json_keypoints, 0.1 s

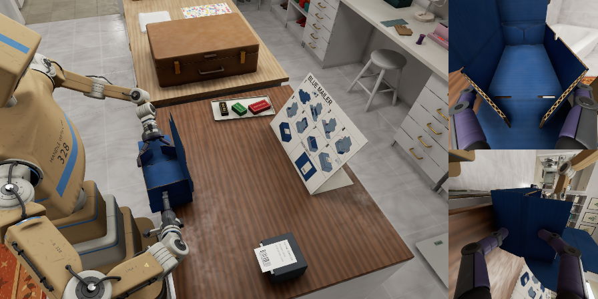R 373 -189 947, 4 94 -35, -2 35 94, 52, tips 0 -35 146, 0 34 147. L 374 66 888, 8 -92 -38, -100 -8 0, 126, tips 0 85 138, 0 -82 140. Base. Camera 395 -788 1865, 19 64 -75, 96 -28 1
{"right": {"points": [368.0, -301.2, 989.0, 374.1, -201.7, 913.0, 372.5, -176.2, 980.8], "thumb": [0.0, -34.6, 145.9], "index": [0.0, 34.5, 146.6]}, "left": {"points": [365.0, 176.6, 933.8, 301.3, 59.9, 888.4, 447.0, 72.0, 888.4], "thumb": [0.0, 84.8, 138.4], "index": [0.0, -81.8, 140.4]}, "base": [0.0, 0.0, 0.000]}

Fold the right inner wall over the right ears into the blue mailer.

{"right": {"points": [359.7, -293.3, 984.2, 374.4, -191.6, 914.3, 373.1, -170.1, 974.9], "thumb": [0.0, -29.6, 144.9], "index": [0.0, 27.5, 145.6]}, "left": {"points": [364.8, 176.1, 932.9, 301.0, 59.4, 887.8, 446.6, 71.2, 887.7], "thumb": [0.0, 67.7, 145.3], "index": [0.0, -50.5, 149.4]}}
